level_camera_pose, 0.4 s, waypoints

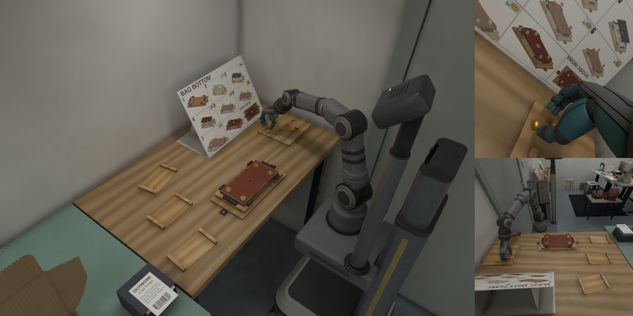R 146 957 1346, 0 100 0, -65 0 76, 29, tips 13 19 104, 20 60 105, 6 60 105. Base. Camera 1006, 1 65 76, 100 -1 0
R536739586500600500435500576029t500500500i500500500m500500500 B500500500

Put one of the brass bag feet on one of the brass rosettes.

R537746586500600500435500576029
